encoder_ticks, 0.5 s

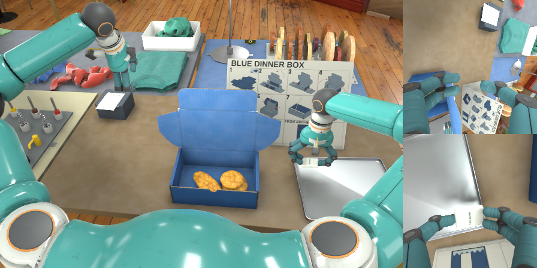R joints 97 74 -88 92 99 -73 -42, 524 -315 67, 1 2 -100, 19 98 2, 43, tips 0 -32 130, 12 28 130, -12 28 131. L joints 114 70 -65 96 89 -90 -130, 574 209 339, 45 -3 -89, 89 -3 45, 32, tips 0 25 129, 12 -24 131, -12 -24 130. Torso joints 450. Base. Camera -196 -77 805, 75 10 -65, 9 -99 -5
3147,2888,1046,3090,3172,1213,1569,43,0,-32,130,12,28,130,-12,28,131,3342,2843,1308,3139,3064,1025,574,32,0,25,129,12,-24,131,-12,-24,130,450,0,0,2048

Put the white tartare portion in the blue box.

3207,2861,1068,3281,3157,1178,1830,28,0,-26,127,12,23,128,-12,22,129,3342,2843,1308,3139,3064,1025,574,32,0,26,130,12,-24,131,-12,-23,130,450,0,0,2048
